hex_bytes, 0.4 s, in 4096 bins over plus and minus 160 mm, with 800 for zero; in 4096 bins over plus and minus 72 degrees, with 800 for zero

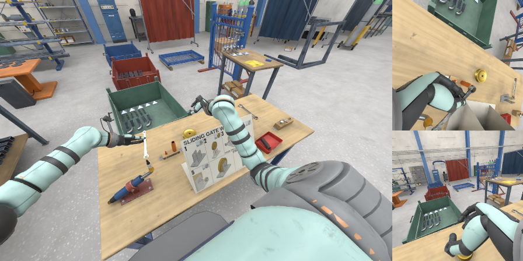R -28 377 503, -77 61 15, 19 0 98, 17, tips 14 19 91, 14 60 92, 5 36 62. L -252 479 408, 95 16 26, 24 -91 -35, 0, tips 12 -34 104, 20 -44 105, 5 -43 105. Base. Head -29 46. Camera 713, 0 72 69, 100 0 0

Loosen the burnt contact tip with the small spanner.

800800800800800800C9880080080080080080080080080075981E8168087F67D6FFF800800800800800800800800800800800800800800
